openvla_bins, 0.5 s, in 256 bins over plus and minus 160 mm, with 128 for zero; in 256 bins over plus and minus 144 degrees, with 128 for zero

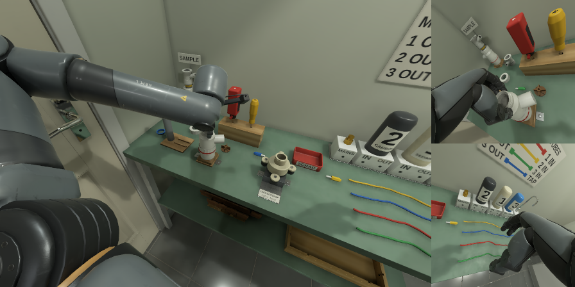R 442 82 288, -1 75 66, 85 -34 40, 74, tips 17 1 123, 28 92 125, 6 92 124, -13 40 67. L -29 -47 568, -2 76 65, 28 63 -72, 35, tips 17 -21 123, 26 -72 124, 6 -73 124, -13 -40 63. Base. Camera 485, 0 -75 -66

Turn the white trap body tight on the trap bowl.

128 128 128 128 128 128 196 128 128 128 128 128 128 128 128 128 128 128 128 129 129 128 128 166 161 55 128 127 128 128 129 127 128 130 127 128 127 124 128 128 128
